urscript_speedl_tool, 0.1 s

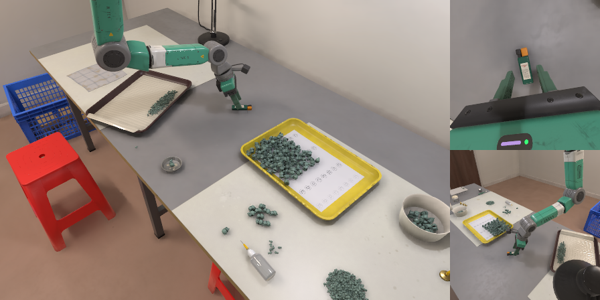R 41 745 1050, 38 92 -1, 0 -1 -100, 47. Camera 777, -1 69 72, 100 1 0

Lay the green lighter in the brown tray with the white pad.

speedl(in_tool([0.005, 0.000, 0.049, 0.00, 0.00, 0.00]), a=5)
rq_move(155)
